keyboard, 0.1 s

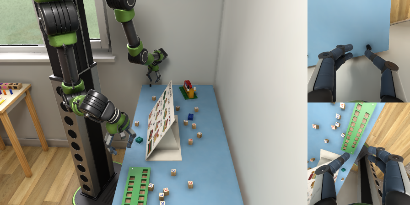R -150 655 731, 1 100 0, -90 1 -43, 43, tips 0 -31 145, 12 30 147, -12 30 147. L -31 887 1768, 0 100 0, -92 0 40, 28, tips 0 23 146, 12 -22 147, -12 -22 147. Base. Camera 1693, -2 53 85, 100 3 0

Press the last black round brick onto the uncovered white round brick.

L> a5 f2 w4
